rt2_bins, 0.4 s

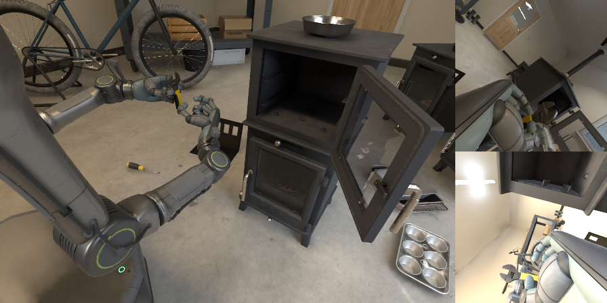R 574 -61 587, 0 92 38, 100 0 0, 19, tips 20 30 128, 20 82 130, 7 52 88, -12 47 79, -26 46 71. L 581 -16 602, 0 -100 -1, -100 0 1, 5, tips 18 -37 128, 22 -66 131, 7 -54 75, -12 -51 66, -26 -50 60. Camera 55 -580 921, 66 46 -59, 59 -81 3

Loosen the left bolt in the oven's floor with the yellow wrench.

0 129 131 127 132 128 129 213 128 128 128 128 128 128 128 128 128 128 128 128 128 128 128 128 128 128 128 128 128 255 128 128 128 128 128 128 128 128 128 128 128 128 128 128 128
